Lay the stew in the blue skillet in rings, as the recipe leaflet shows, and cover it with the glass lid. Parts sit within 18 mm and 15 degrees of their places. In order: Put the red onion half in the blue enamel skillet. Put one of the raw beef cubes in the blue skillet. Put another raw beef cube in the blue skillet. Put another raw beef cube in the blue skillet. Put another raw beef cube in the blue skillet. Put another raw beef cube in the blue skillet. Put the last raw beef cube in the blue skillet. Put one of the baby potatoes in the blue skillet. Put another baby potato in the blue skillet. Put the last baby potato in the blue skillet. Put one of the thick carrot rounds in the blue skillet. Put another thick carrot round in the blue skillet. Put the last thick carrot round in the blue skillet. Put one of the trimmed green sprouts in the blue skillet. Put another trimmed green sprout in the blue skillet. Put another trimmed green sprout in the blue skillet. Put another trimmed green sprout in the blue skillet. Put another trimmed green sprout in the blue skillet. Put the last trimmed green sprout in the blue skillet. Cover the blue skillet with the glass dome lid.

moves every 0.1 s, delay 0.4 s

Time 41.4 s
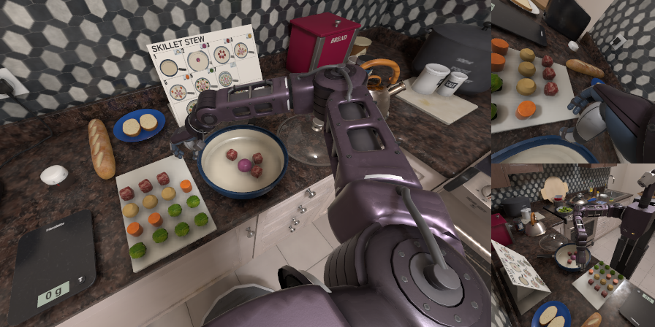C552 R454610344501600500402501519032t513517604i520561605m505562606r492534555l482533550e543550332

R450501472500479501500
R452502473500480500500e448511484
R456504475501482500500
R468507482501486501500
R482510489500491501500
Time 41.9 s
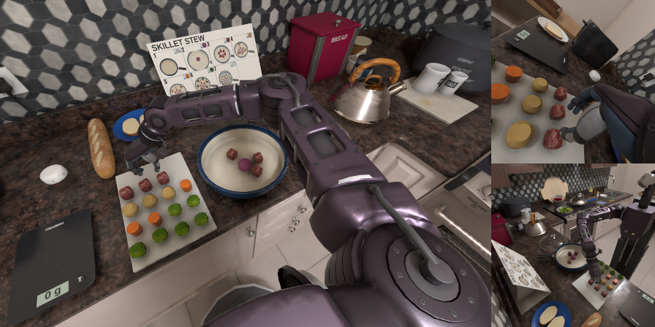C552 R428611330500600499402500482032t513517604i520561605m505562606r492534555l482533550e518554331

R493507496
R499502499501499500500
hold
hold
R500500499500500500500
